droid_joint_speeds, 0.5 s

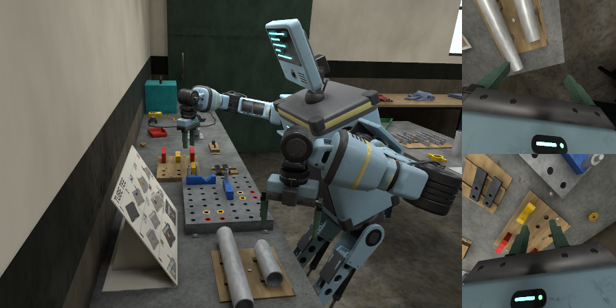R joints 113 60 -78 100 -88 102 -96, 497 -352 169, 0 0 -100, 69 72 0, 42. L joints 150 83 -109 110 -80 104 -96, 392 466 214, 0 0 -100, -82 57 0, 110. Torso joints 434. Base. Camera 742 1139 649, -27 -91 -33, -96 27 4

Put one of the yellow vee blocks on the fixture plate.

[-0.12, 0.20, 0.01, -0.44, -0.14, -0.09, 0.42, 0.62, 0.00, 0.00, 0.00, 0.00, 0.00, 0.00, 0.00, 0.00, 0.000, 0.000, 0.000, 0.000]
